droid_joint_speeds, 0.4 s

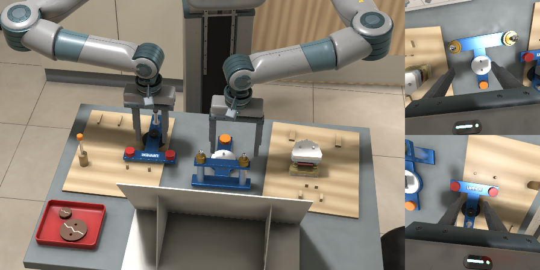R joints 76 51 -89 124 -103 87 -97, 488 -245 62, 0 0 -100, -18 -98 0, 60. L joints 85 13 -97 97 -96 82 -106, 564 -27 72, 1 0 -100, -18 -98 0, 103. Torso joints 752. Base. Camera 1819 -236 1342, -72 7 -69, 8 100 1

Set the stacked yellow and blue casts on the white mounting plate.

[0.00, 0.00, 0.00, 0.00, 0.00, 0.00, 0.00, 0.53, 0.12, 0.39, 0.07, 0.07, 0.13, 0.08, -0.34, 0.19, 0.000, 0.000, 0.000, 0.000]
